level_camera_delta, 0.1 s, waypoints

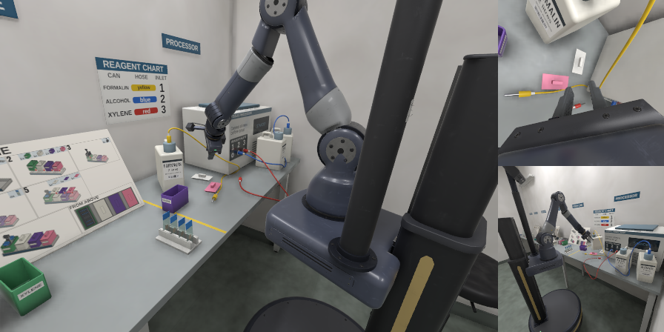R -145 277 867, -23 77 60, -27 -64 72, 32. Base. Camera 447, 2 35 94, 100 -5 0

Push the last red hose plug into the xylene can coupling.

R522516509503481481500 B500500500
